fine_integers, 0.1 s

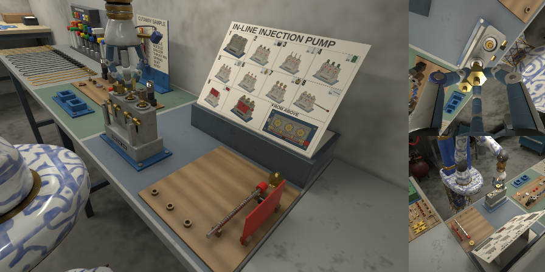R 411 103 1020, 1 -1 -100, -100 0 -1, 26, tips 0 -21 146, 18 11 146, -18 10 146. Base. Camera 110 -453 1237, 63 56 -54, 69 -72 7
41069,10304,101950,22156,-22251,181,2580,0,-2115,14559,1804,1056,14563,-1788,1032,14588,0,0,0

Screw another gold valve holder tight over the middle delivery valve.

41072,10313,100228,22145,-22262,181,1132,0,-277,13659,-536,-303,13115,611,-369,13089,20,-6,4
